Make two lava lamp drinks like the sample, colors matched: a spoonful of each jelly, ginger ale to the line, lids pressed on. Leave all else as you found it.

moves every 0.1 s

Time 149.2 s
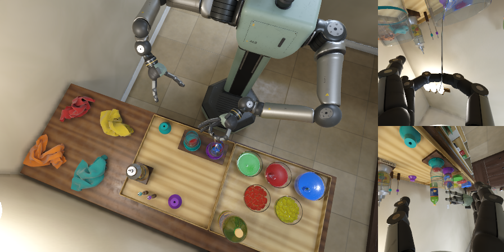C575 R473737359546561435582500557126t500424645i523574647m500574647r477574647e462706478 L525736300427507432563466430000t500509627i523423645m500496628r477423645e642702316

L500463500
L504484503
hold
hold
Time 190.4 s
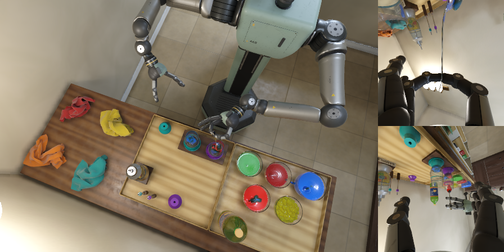C575 R474737359546561435582500557126t500424645i523574647m500574647r477574647e462706478 L525729300427507432563467430000t500509627i523423645m500496629r477423645e647702315

hold
hold
hold
hold
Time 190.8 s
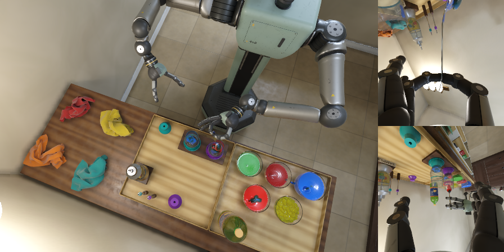C575 R474737359546561435582500557126t500424645i523574647m500574647r477574647e462706478 L525730300427507432563467430000t500509627i523423645m500496629r477423645e647702315

hold
hold
hold
hold
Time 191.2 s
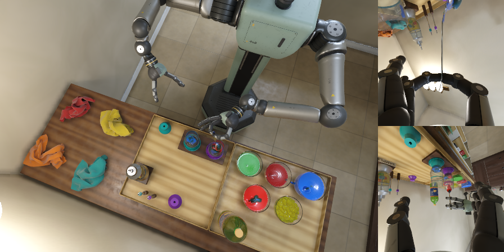C575 R474737359546561435582500557126t500424645i523574647m500574647r477574647e462706478 L525730300427507432563467430000t500509627i523423645m500496629r477423645e647702315

L507494497506500506500
L514489490513500513500e527508502
L524486481522500523500e540513504
L532484474529500532500e548516508
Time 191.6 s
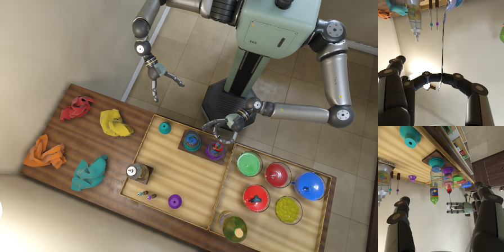C575 R474737359546561435582500557126t500424645i523574647m500574647r477574647e462706478 L532725294426505433567503426000t500509627i523423645m500496629r477423645e657705316

L537488469533500536500e550518512
L537493468534499536500e544516514
L537500467535498536500e537516515
L535507469535497536500e530516515
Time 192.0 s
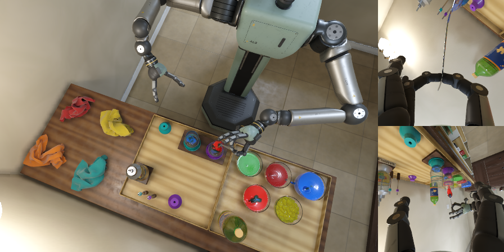C575 R474737359546561435582500557126t500424645i523574647m500574647r477574647e462706478 L547724279426502433549569447000t500509627i523423645m500496629r477423645e677713321

L532517473536497536500e523519515
L528527477537497535500e517520514
L522536482537497535500e510523513
L518542486537497534500e505525513
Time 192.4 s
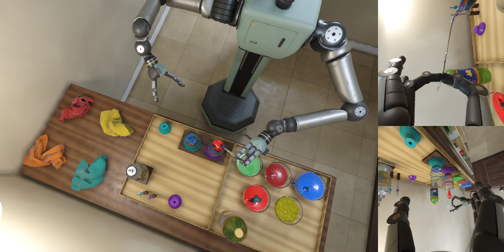C575 R474737359546561435582500557126t500424645i523574647m500574647r477574647e462706478 L557737270428503431506600498000t500509627i523423645m500496629r477423645e685721327

L518541487531495530500e502524512
L523536483525492523500
L532525475514488513500
L542519466507483505500
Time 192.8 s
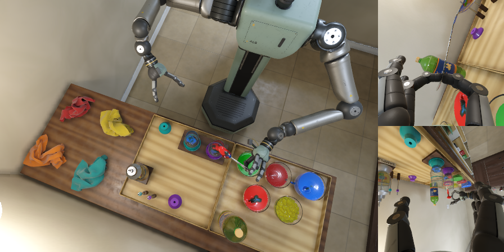C575 R474737359546561435582500557126t500424645i523574647m500574647r477574647e462705478 L569751259437506423476593527000t500509627i523423645m500496629r477423645e687729332

L547514462503482501500e502504503
L548514460502481500500e500502501
L548514460502481500500e497503500
L547514460502481500500e495505500
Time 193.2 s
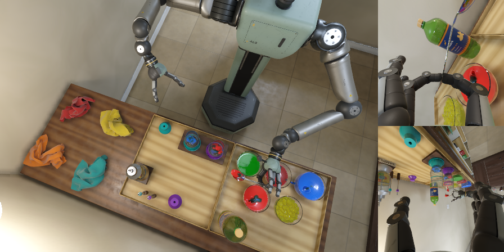C575 R474737359546561435582500557126t500424645i523574647m500574647r477574647e462706478 L589758241460509409469592523000t500509627i523423645m500496629r477423645e688731333

L546513461502482500500e492505499
L546514462503482499500e490504497
L540513471508485495500
L532512480514489491500
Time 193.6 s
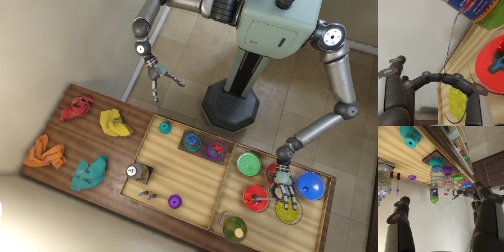C575 R474737359546561435582500557126t500424645i523574647m500574647r477574647e462705478 L605764226482516403468592522000t500509627i523423645m500496629r477423645e686732333

L521509490520494488500e504497500
L515508497524497486500e497507503
L510507502522499487500e490510501
L507506502517500490500
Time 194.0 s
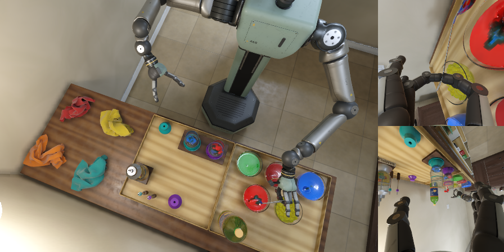C575 R474737359546561435582500557126t500424645i523574647m500574647r477574647e462705478 L613769224494549413485586549000t500509627i523423645m500496629r477423645e685733333

L504504501510500494500
hold
L501499501
hold
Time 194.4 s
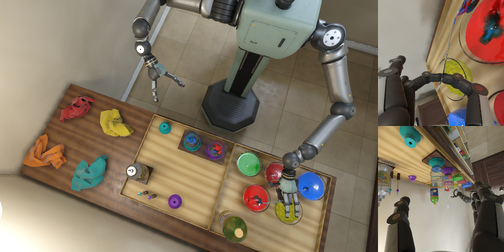C575 R474737359546561435582500557126t500424645i523574647m500574647r477574647e462705478 L613770224496554416488583554000t500509627i523423645m500496629r477423645e683733332

L501499501501500501500
hold
hold
L503496501498501495500
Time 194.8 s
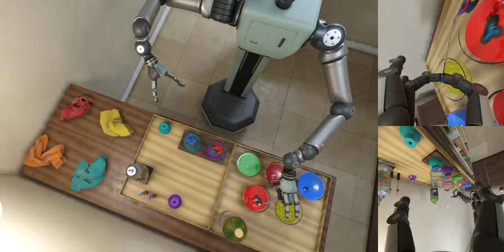C575 R474737359546561435582500557126t500424645i523574647m500574647r477574647e462705478 L613770224496555416489583555000t500509627i523423645m500496629r477423645e683734332

L505491501496502488500
L506486502493503480500
L505484503491504474500
L502483504490505470500
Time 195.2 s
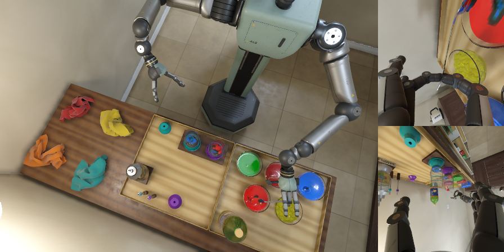C575 R474737359546561435582500557126t500424645i523574647m500574647r477574647e462705478 L615765224506546411514588546000t500509627i523423645m500496629r477423645e684727329

L500485505490505469500
L497489507490504470500e488466482
L496495507491503473500e482466482
L496506505494502480500
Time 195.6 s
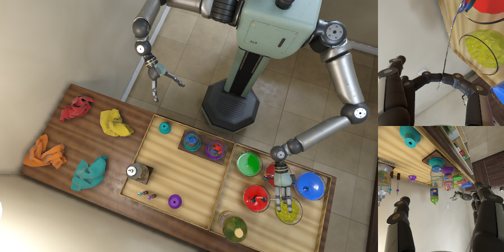C575 R474737359546561435582500557126t500424645i523574647m500574647r477574647e462706478 L614760226517524404557577529000t500509627i523423645m500496629r477423645e679713322

L497517504497501486500
L498523504499501491500
L498523502499500494500
L498521500500500500500
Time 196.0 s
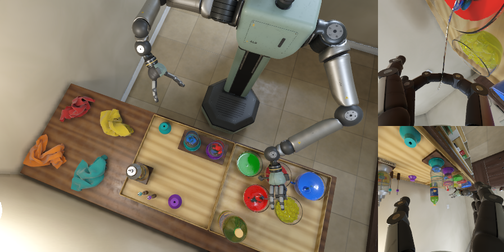C575 R474737359546561435582500557126t500424645i523574647m500574647r477574647e462706478 L612768227519519404566570527000t500509627i523423645m500496629r477423645e671712319

L497517498501500506500
L497514496501500510500
L496511496501500511500
L497509496501500511500
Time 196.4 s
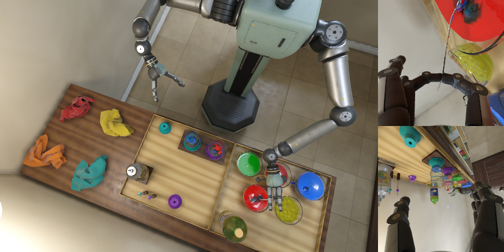C575 R474737359546561435582500557126t500424645i523574647m500574647r477574647e462706478 L610775225516524404556578529000t500509627i523423645m500496629r477423645e669717320

L496508496501501510500
L496507496501501509500
L496507497500500508500
L497506497500500508500
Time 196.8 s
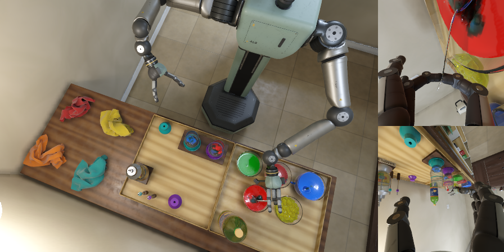C575 R474737359546561435582500557126t500424645i523574647m500574647r477574647e462706478 L609778223513526404545584529000t500508627i523423645m500496629r477423645e669721322

L497505498501501508500
L497504499501501509500
L498504499501500509500
L498503500501500509500
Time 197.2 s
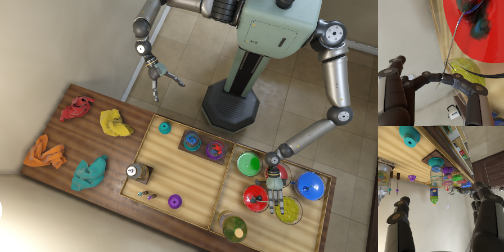C575 R474737359546561435582500557126t500424645i523574647m500574647r477574647e462705478 L609779221509530405534589531000t500508627i523423645m500496629r477423645e670724323

L499501501500501510500
L501501501500501511500
L503500501501500511500
L504498501501500511500e509501503
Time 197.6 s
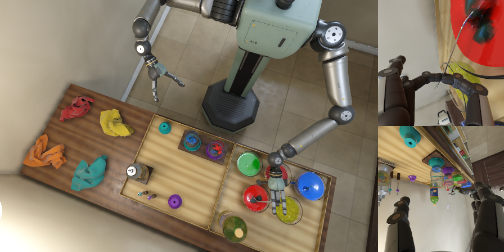C575 R474737359546561435582500557126t500424645i523574647m500574647r477574647e462705478 L609780221504532405522592532000t500509627i523423645m500496629r477423645e674725325

L507497502500500513500e511500504
L510494502498501515500e514501505
L511493502496502517500
L512491502493502519500
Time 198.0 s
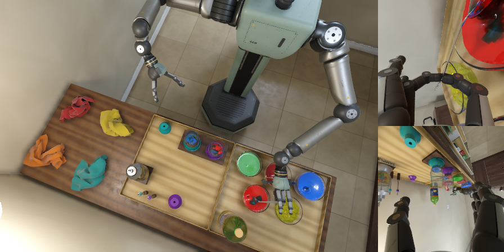C575 R474737359546561435582500557126t500424645i523574647m500574647r477574647e462706479 L613778222495529404499596529000t500509627i523423645m500496629r477423645e681725327

L512488502491502521500
L511485503488502521500
L509483503485501521500
L507486503487500517500
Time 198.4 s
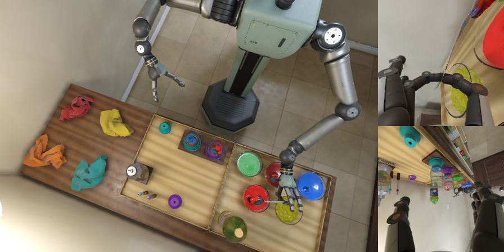C575 R474737359546561435582500557126t500424645i523574647m500574647r477574647e462706478 L617771222487509401470595513000t500509627i523423645m500496629r477423645e685729330

L505490502490500511500e494507501
L502494501495500505500
L501497500498500502500
L501499501
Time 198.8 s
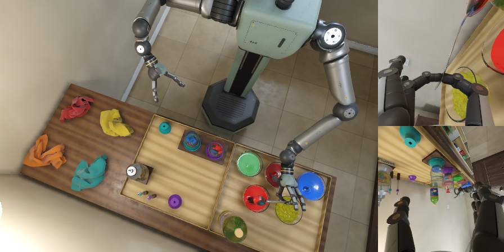C575 R474737359546561435582500557126t500424645i523574647m500574647r477574647e462706478 L617769222486502401463593507000t500509627i523423645m500496629r477423645e684730331

hold
hold
hold
hold
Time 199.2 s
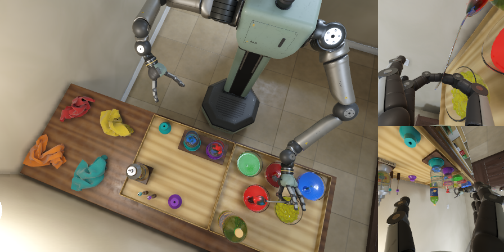C575 R474737359546561435582500557126t500424645i523574647m500574647r477574647e462706478 L617769222486502401464593507000t500509627i523423645m500496629r477423645e684731331

hold
L502498501
hold
hold
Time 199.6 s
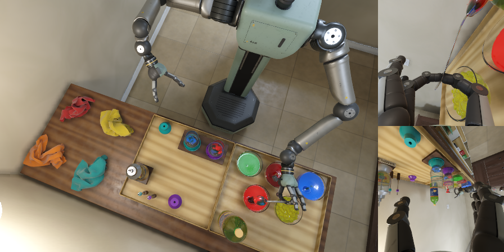C575 R474737359546561435582500557126t500424645i523574647m500574647r477574647e462706478 L618769222486502401464593507000t500509627i523423645m500496629r477423645e684730331

hold
hold
L490497506500503501500
L478493513500506501500
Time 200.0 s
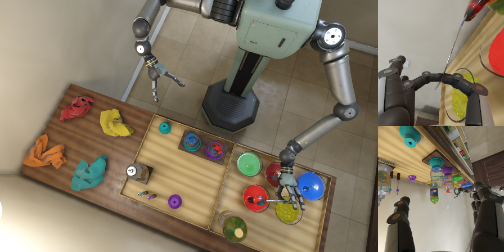C575 R474737359546561435582500557126t500424645i523574647m500574647r477574647e462706478 L614768224484502401463593508000t500509627i523423645m500496629r477423645e684730331

L462488522501510501500e499495497
L450484528501513501500e498493496
L444483531501514501500e495494495
L443484532501514501500e492496494
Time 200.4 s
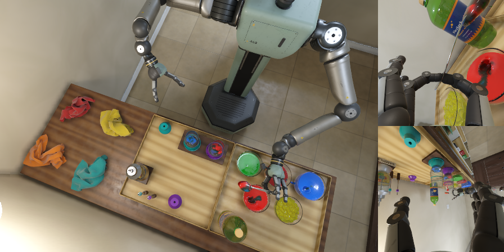C575 R474737359546561435582500557126t500424645i523574647m500574647r477574647e462705478 L593762237466503406465592516000t500509627i523423645m500496629r477423645e683728329

L443483532501515501500e490496493
L444483531501515501500e489496493
L444483531501515501500e486496492
L443483532501515501500e484496492
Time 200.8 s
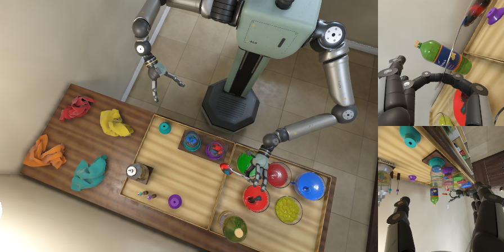C575 R474737359546561435582500557126t500424645i523574647m500574647r477574647e462706478 L567755251446504416469592525000t500509627i523423645m500496629r477423645e678726326

L444482531501515501500e481496491
L443483531501515501500e478496491
L443483531501515501500e476495491
L443483531501515501500e473495491
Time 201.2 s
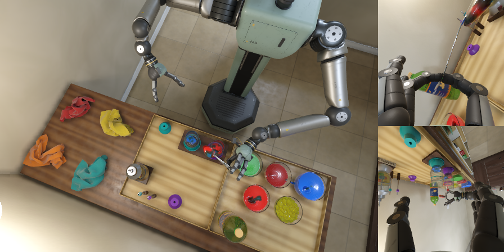C575 R474737359546561435582500557126t500424645i523574647m500574647r477574647e462706478 L542748265429504430474591532000t500509627i523423645m500496629r477423645e669725323

L446482529500514500500e472494492
L449481528498514498500e472491492
L462475522487511491500e476482490
L476471515475507483500t500480484m500530472
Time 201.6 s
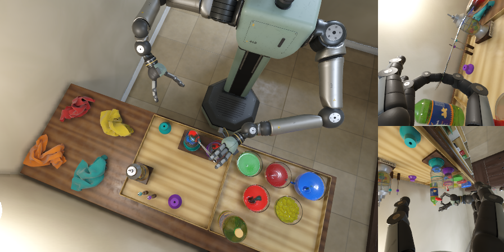C575 R474737359546561435582500557126t500424645i523574647m500574647r477574647e462705478 L522739276418503443488597523000t500509627i523423645m500496629r477423645e658720319

L486468513466504478500
L489467516460503474500e486464490
L486471522458502473500e483462492
L481475527458503472500e476463493
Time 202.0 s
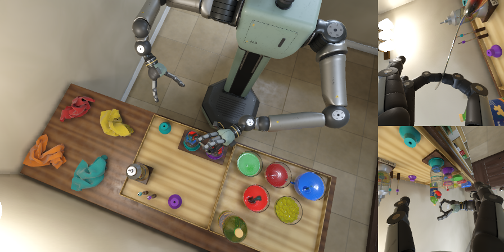C575 R474737359546561435582500557126t500424645i523574647m500574647r477574647e462706478 L515727284416500445524590463000t500508627i523423645m500496629r477423645e652705315

L477484533459503472500e471464497
L474489536459504472500e465463499
L474495538459503471500e461464502
L474500538460502470500e457466508
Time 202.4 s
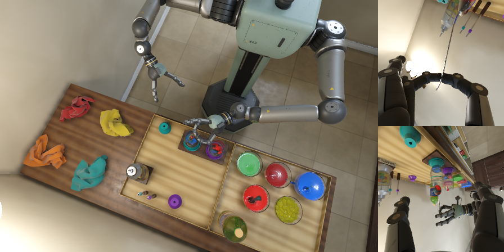C575 R474737359546561435582500557126t500424645i523574647m500574647r477574647e462705478 L504723300414503449549535420000t500508627i523423645m500496629r477423645e637689315

L475506537461501470500e453466512
L476511535462500471500
L482512527470500477500
L488515518480500485500
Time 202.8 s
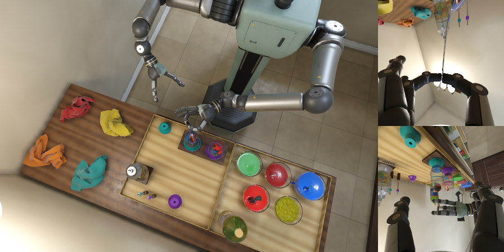C575 R473737359546561435582500557126t500424645i523574647m500574647r477574647e462705478 L494728313416507447550474418000t500508627i523423645m500496629r477423645e618677322

L496533508490500493500
L503540504
L511473506496503506500e504486501
L515403508493505512500e528451499
